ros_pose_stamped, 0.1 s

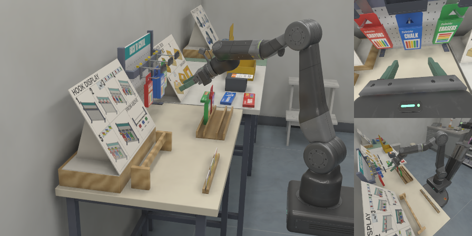R 642 -262 966, 83 2 -56, 2 -100 0, 81. Base. Camera 243 1537 1508, 22 -91 -35, -97 -24 1
pose: {position: {x: 0.6421, y: -0.2615, z: 0.9663}, orientation: {x: -0.883, y: -0.010, z: -0.469, w: 0.005}}
gripper: {position: 0.0807}
base: {forward: 0.0000, left: 0.0000, turn_left: 0.000}

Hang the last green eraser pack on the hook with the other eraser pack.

pose: {position: {x: 0.5892, y: -0.2627, z: 0.9686}, orientation: {x: -0.883, y: -0.010, z: -0.468, w: 0.006}}
base: {forward: 0.0001, left: 0.0000, turn_left: 0.000}
